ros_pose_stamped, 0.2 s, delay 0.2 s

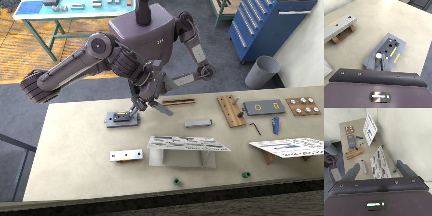R 451 -128 1414, 57 49 -65, 69 -72 6, 110. L 177 -225 950, 4 -76 -64, -100 -5 0, 15. Base. Camera 682 -342 1922, -38 28 -88, 57 82 2
right_pose: {position: {x: 0.4508, y: -0.1279, z: 1.4145}, orientation: {x: -0.839, y: -0.352, z: -0.396, w: 0.128}}
right_gripper: {position: 0.1100}
left_pose: {position: {x: 0.1770, y: -0.2249, z: 0.9504}, orientation: {x: 0.655, y: -0.626, z: 0.306, w: 0.291}}
left_gripper: {position: 0.0154}
base: {forward: 0.0000, left: 0.0000, turn_left: 0.000}

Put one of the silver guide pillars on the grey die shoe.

right_pose: {position: {x: 0.4508, y: -0.1282, z: 1.4145}, orientation: {x: -0.839, y: -0.352, z: -0.396, w: 0.128}}
left_pose: {position: {x: 0.1764, y: -0.2244, z: 0.9410}, orientation: {x: 0.655, y: -0.626, z: 0.307, w: 0.291}}
left_gripper: {position: 0.0001}
